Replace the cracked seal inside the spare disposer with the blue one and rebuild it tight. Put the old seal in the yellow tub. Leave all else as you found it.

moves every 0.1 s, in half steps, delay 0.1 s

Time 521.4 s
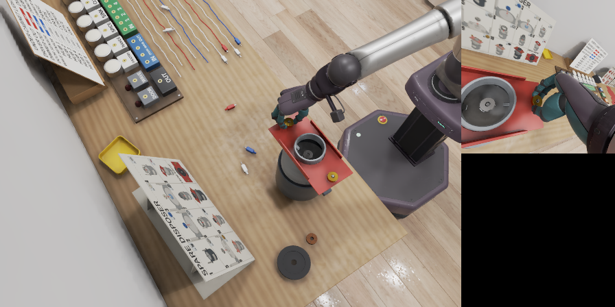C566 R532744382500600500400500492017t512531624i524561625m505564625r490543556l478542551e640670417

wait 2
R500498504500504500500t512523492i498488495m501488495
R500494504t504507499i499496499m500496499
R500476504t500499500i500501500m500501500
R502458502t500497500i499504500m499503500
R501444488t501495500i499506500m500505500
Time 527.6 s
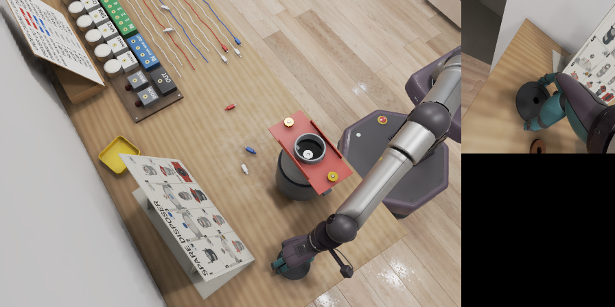C566 R534797292500600500406500465094t515494623i524602624m506603625r490540566l479539560e617721368

Rt500519503i499490503m500491501r500500497l500500497
Rt501523502i499489502m500490500l501500497
R502490504t501522502i499488502r500500497
R502480504r500500497l501501497
R501460506500504500500m500490501
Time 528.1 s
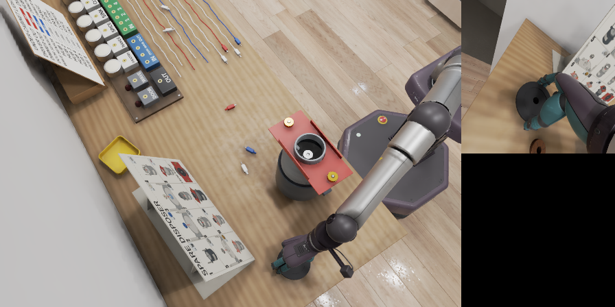C566 R534797293500600500406500465092t515494624i524601625m506602625r490540563l479539557e617721368

R503440512500506500500r500500497l500500498
R504418524500512500500r500501497l500500498
R507400537500516500500
R508384549500522500500
R509374557500526500500r500501498l500501498
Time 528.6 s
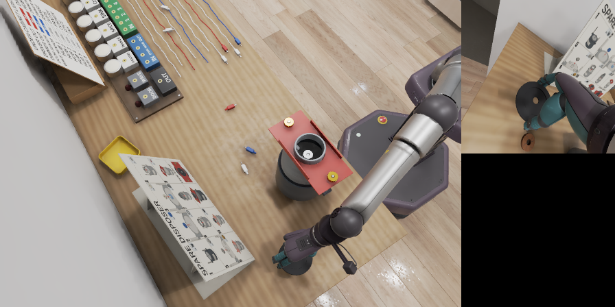C566 R535785295500600500405500470092t515494624i524601625m506602625r490540558l479540553e620713370

R509368563500530500500
R511366563500532498500
R510366565500534498500r499502499l500501499
R510368565500536500500e520456528
R510374567500534500500e516460523
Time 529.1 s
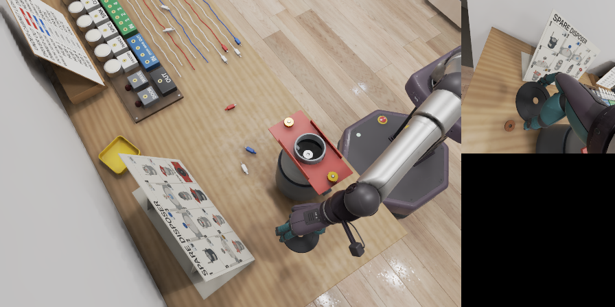C566 R537759307500600499400500491092t515494624i524601625m506602625r490542556l478541551e626699376

R510384567502534500500e514468525
R511404575502530500500e518464526
R513430583502528500500e523458530
R515450602500528500500
R518462618500530500500
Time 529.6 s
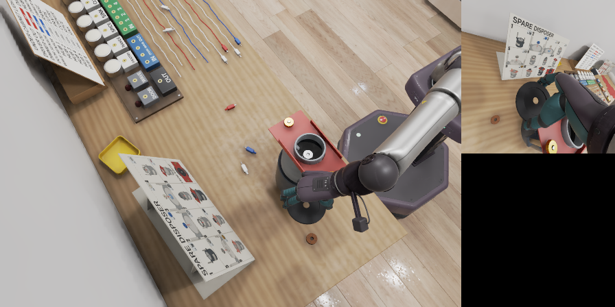C566 R539736323500600500401500516092t515494624i524601625m506602625r490543556l478542551e632687384

R520470632500530500500
R522474640500530498500
R522480636500528498500
R519488626500524498500
R515504602502518500500
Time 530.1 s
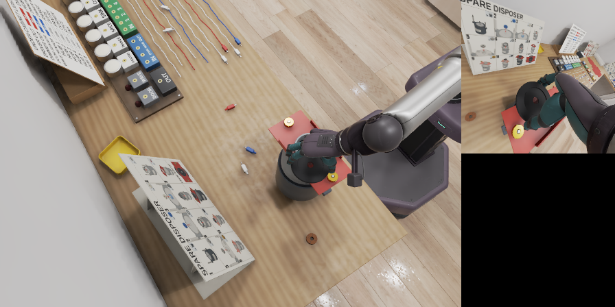C566 R542731347500600499406500534092t515494624i524601625m506602625r490543556l478542551e641677394

R511518577502512500500
R508528547502508500500
R504528524
R503520510
hold
